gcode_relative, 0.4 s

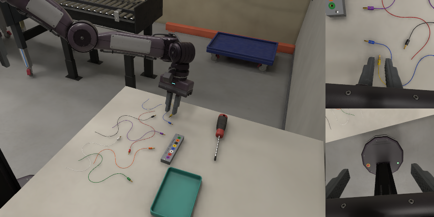R 307 11 316, 0 0 -100, 0 -100 0, 110. L 551 447 30, 0 -26 -97, -100 0 0, 18. Camera 918 -193 624, -42 66 -63, 84 55 2

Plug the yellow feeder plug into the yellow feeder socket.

T1 G91 G1 X0.0 Y-0.1 Z0.0
T2 G91 G1 X-1.6 Y-0.4 Z0.2
